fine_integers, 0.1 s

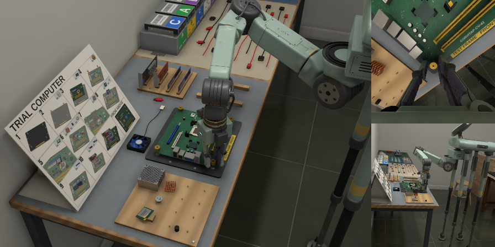R 526 237 35, 0 0 -100, -69 -72 0, 24. Base. Camera 302 1089 936, 26 -71 -65, -94 -33 -1
52580,23708,3500,-29129,11748,-5,2413,0,0,0

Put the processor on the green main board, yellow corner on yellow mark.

52606,23696,3515,-29150,11706,-8,3026,-9,19,0
